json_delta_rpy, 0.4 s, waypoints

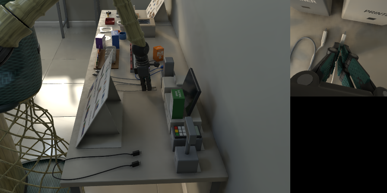R 706 -7 33, 14 -5 -99, -32 -95 0, 7. Base. Camera 393 -1217 853, 20 79 -58, 97 -24 1

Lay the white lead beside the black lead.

{"arm": {"position": {"x": -36.8, "y": -137.7, "z": 18.1}, "rotation": {"roll": -0.1, "pitch": -0.1, "yaw": -23.1}, "grip": 0.00}, "base": {"forward": 0.1, "left": 0.0, "turn_left": 0.0}}
